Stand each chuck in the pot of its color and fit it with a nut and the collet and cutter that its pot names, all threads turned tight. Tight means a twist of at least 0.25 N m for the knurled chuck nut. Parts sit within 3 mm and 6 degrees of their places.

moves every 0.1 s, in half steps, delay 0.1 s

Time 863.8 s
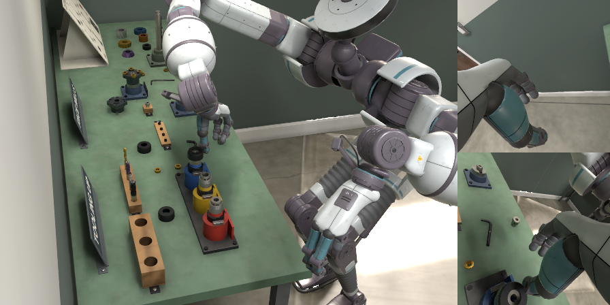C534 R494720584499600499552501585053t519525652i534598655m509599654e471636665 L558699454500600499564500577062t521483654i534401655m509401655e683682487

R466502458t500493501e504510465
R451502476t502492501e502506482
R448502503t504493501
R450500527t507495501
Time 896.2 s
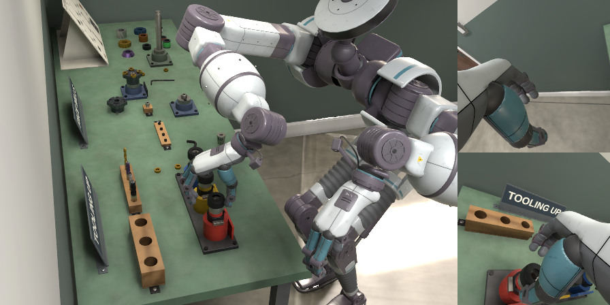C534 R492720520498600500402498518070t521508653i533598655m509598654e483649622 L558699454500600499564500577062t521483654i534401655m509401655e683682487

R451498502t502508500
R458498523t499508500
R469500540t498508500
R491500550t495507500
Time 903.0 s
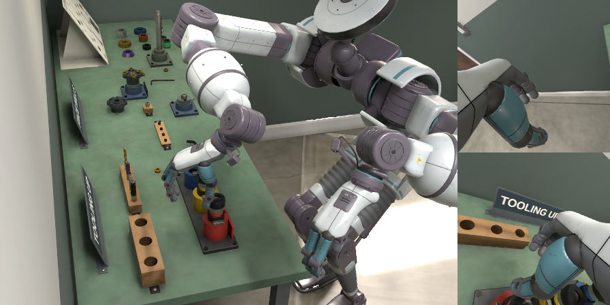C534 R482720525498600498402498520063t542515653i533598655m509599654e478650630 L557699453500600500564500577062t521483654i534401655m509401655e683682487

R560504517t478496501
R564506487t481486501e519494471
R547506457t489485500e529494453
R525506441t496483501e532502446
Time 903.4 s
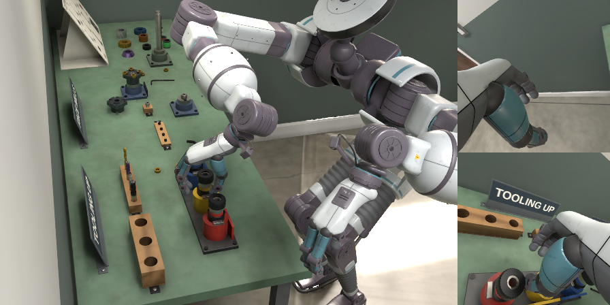C534 R490720530498600499402498519048t516530652i533598655m509599654e478648630 L557698455500600499564501577062t521483654i534401655m509401655e683682487

R493502442t501489500
R465500454t504495501
R448498479t507501501
R440498502t509507501
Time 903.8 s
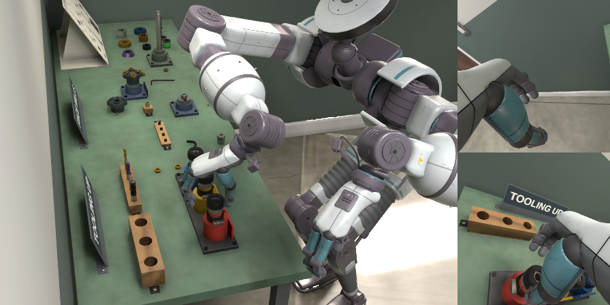C534 R491721518498600500402498518071t510507652i533598655m509599654e484649621 L558699454500600499564500577062t521483654i534401655m509401655e683682487

R441498517t508514501
R444500525t504521501
R462502523t497522500
R486500514t497514499
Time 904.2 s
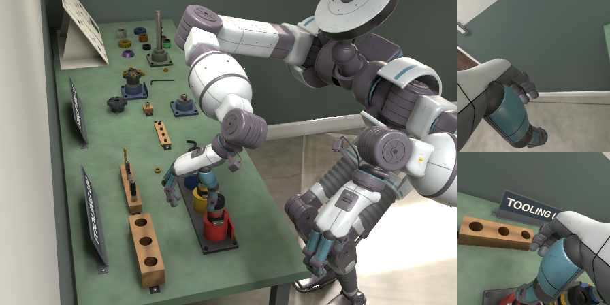C534 R479721520498600500402498519063t524515654i533598655m509599654e480650627 L557699454500600499564500577062t521483654i534401655m509401655e683682487

Rt498502500
Rt499496500
hold
Rt500496500
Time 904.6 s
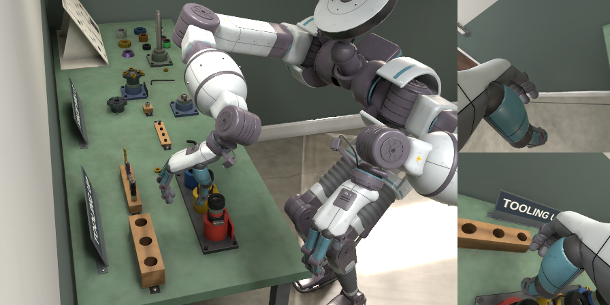C534 R478720522498600499402498518057t522521653i533598655m509599654e479650627 L557699454500600499564500577062t521483654i534401655m509401655e683682487

R498494499t500497500i500502500m500502500
R500480500t500494500i500505500m500505500
R494466504t500491500i500509500m500509500
R478456515501500498500
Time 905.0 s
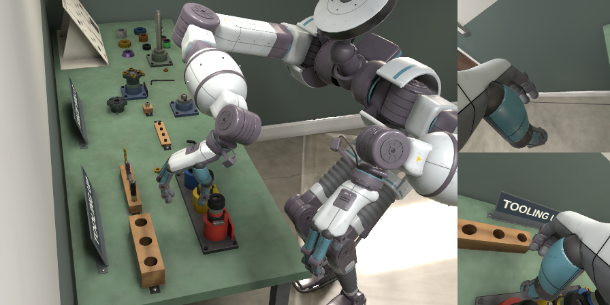C534 R478718521498600499402498518066t521515653i533601655m509602654e480648628 L557699454500600499564500577062t521483654i534401655m509401655e683682487

R463458525501500496500
R458476528
R467494522501500498500
R483500511
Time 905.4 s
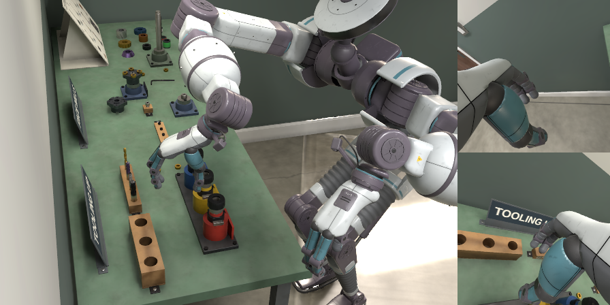C534 R472711526499600500402499518078t521509653i533607655m509608654e478646633 L557699454500600499564500577062t521483654i534401655m509401655e683682487

hold
hold
hold
Rt500499500i500501500
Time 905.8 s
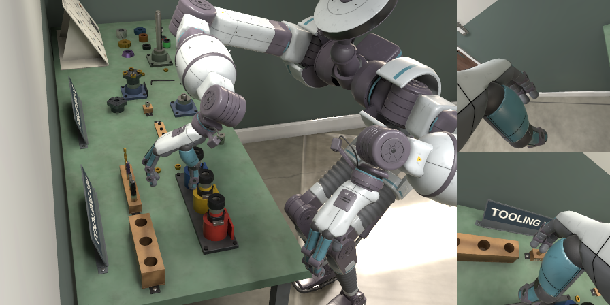C534 R470711527500600500402500518078t521509653i533607655m509608654e477646635 L558699454500600499564500577062t521483654i534401655m509401655e683682487

Rt500495501i498505501m499489497
Rt500488501i494513501m498468483
Rt501483500i492514500m498454460
Rt501484498i493512499m500460448
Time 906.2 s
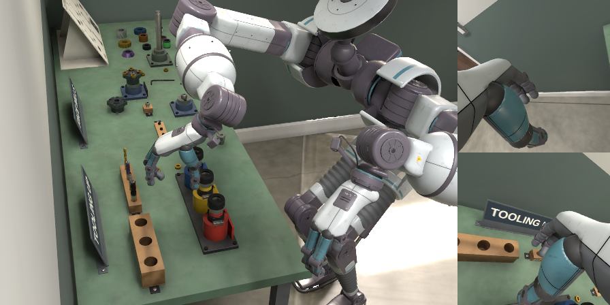C534 R470711527500600500402500518080t521497654i528620656m507576637e477646635 L557699454500600499564500577062t521483654i534401655m509401655e683682487

Rt500489497i493510497
Rm501493478
Rt500497499m501498490
hold
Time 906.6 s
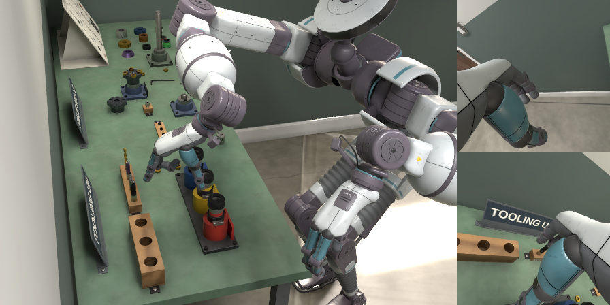C534 R470711527500600500402500518084t521487652i522627654m508555597e477646635 L557699454500600499564500577062t521483654i534401655m509401655e683682487

hold
R486502510500494500500t500510502i500497501
R469506521500486500500t500513502i500493501
R446514538499472502500t500515501i500491501
